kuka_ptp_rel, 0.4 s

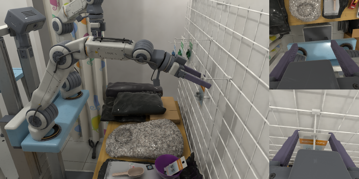R joints 8 23 69 19 25 -21, 949 -249 615, 91 1 -42, 1 -100 0, 69. L joints -33 -4 72 0 112 32, 506 41 633, 0 0 -100, 0 -100 0, 80. Torso joints 692. Camera 738 -932 918, -5 89 -45, 100 6 0

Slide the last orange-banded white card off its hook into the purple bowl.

R: PTP_REL {A1 0.65, A2 -6.83, A3 9.17, A4 3.24, A5 -1.96, A6 -3.57}
R: GRIP(65.0)
